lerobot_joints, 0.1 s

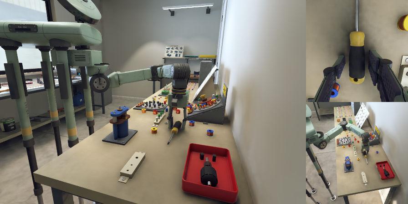R joints -22 98 83 104 81 95 29, 646 -253 26, 0 0 -100, -92 38 0, 48. Torso joints 616. Base. Camera 509 -975 331, 3 96 -26, 100 -3 1
{"j1.pos": -21.5, "j2.pos": 97.5, "j3.pos": 83.1, "j4.pos": 104.2, "j5.pos": 81.1, "j6.pos": 94.9, "j7.pos": 28.9, "grip.pos": 40, "t1.pos": 616.0, "forward.pos": 0.0, "left.pos": 0.0, "turn_left.pos": 0.0}

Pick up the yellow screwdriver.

{"j1.pos": -21.5, "j2.pos": 97.5, "j3.pos": 83.2, "j4.pos": 104.1, "j5.pos": 81.1, "j6.pos": 94.8, "j7.pos": 29.0, "grip.pos": 22, "t1.pos": 616.0, "forward.pos": 0.0, "left.pos": 0.0, "turn_left.pos": 0.0}
